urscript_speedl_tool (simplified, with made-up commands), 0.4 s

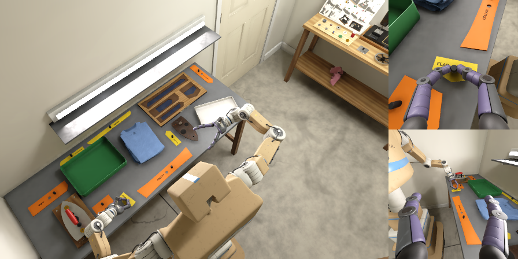R 41 1352 759, -82 17 -54, -54 4 84, 126, tips 0 -74 146, 0 74 147. L -416 1635 495, 25 70 66, 93 0 -36, 7, tips 0 14 145, 0 -10 146. Base. Camera 1684, 0 86 52, 100 0 0

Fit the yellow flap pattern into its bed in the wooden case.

right: speedl(in_tool([0.000, 0.000, 0.000, 0.00, 0.00, 0.00]), a=5)
right: rq_move(0)
right: set_thumb([0.000, 0.000, 0.000])
right: set_index([0.000, 0.000, 0.000])
left: speedl(in_tool([0.026, -0.054, -0.037, 0.51, 0.00, -0.50]), a=5)
left: rq_move(255)
left: set_thumb([0.000, 0.000, 0.000])
left: set_index([0.000, 0.000, 0.000])
set_base([0.000, 0.000, 0.000])
